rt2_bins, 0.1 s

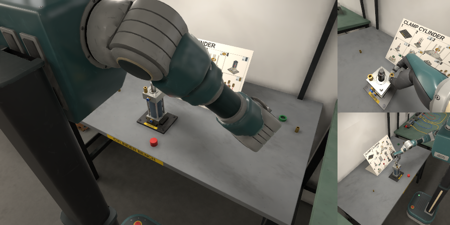R 433 83 191, -13 41 -90, 95 30 0, 1, tips 14 34 124, 16 55 125, 6 45 63, -10 43 56, -22 42 51. Base. Camera -219 -387 771, 61 42 -67, 52 -85 -6

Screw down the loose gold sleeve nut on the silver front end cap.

0 128 128 128 128 128 119 255 128 128 128 128 128 128 128 128 128 128 128 128 128 128 128 128 128 128
